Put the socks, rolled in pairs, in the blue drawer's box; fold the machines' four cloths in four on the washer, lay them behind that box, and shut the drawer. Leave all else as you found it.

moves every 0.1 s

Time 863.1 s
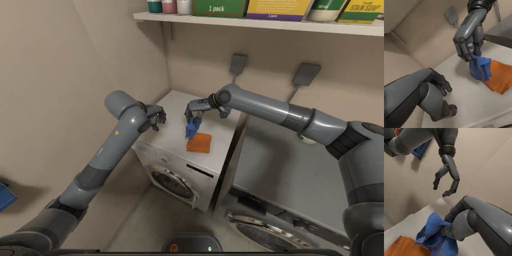C546 R498606361475597506406474522000t517536625i524553625m506553626r487547621e598561294 L462601352503600509470510405031t517477624i526429625m506429625r485429621e408608267 E500546

R483499493500498499500
R495500497
hold
hold
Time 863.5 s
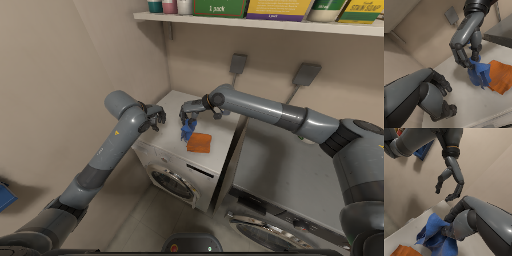C546 R493606359476597505405475521000t517536625i524553625m506553626r487547621e596561296 L462601352503600509470510405031t517477624i526429625m506429625r485429621e408608267 E500546

hold
hold
hold
hold
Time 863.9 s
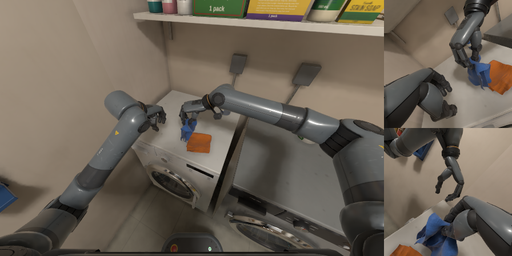C546 R493606359476597505405475521000t517536625i524553625m506553626r487547621e596561296 L462601352503600509470510405031t517477624i526429625m506429625r485429621e408608267 E500546

hold
hold
hold
hold
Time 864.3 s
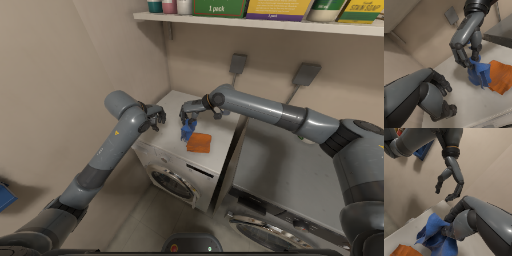C546 R493606359476597506405475521000t517536625i524553625m506553626r487547621e596561296 L462601352503600509470510405031t517477624i526429625m506429625r485429621e408608267 E500546

hold
hold
hold
hold
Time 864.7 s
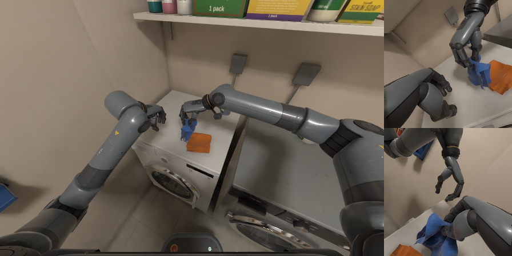C546 R493606359476597505405475521000t517536625i524553625m506553626r487547621e596561296 L462601352503600509470510405031t517477624i526429625m506429625r485429621e408608267 E500546

hold
R500500500
R499503501500500501500
R498507502501500503500
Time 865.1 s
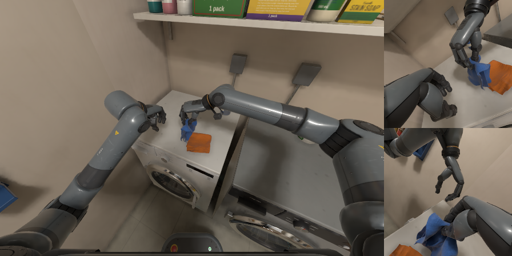C546 R493606359475597506406474521000t517536625i524553625m506553626r487547621e596562296 L462601352503600509470510405031t517477624i526429625m506429625r485429621e408608267 E500546

R499509502501500504500
R501509501501500504500
R505510499501500504500
R509510497501500504500
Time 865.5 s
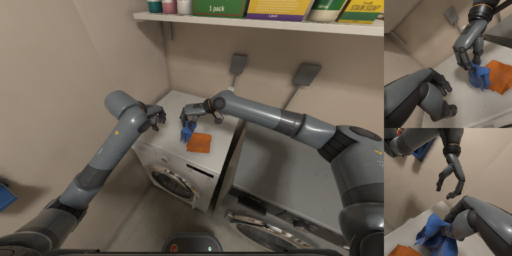C546 R494610360469595507407469520000t517536625i524553625m506553626r487547621e597566294 L462601352503600509470510405031t517477624i526429625m506429625r485429621e408608267 E500546

R513510497501500505500
R515511497501500505500e511507489
R515511497501500505500
R514510497501500504500
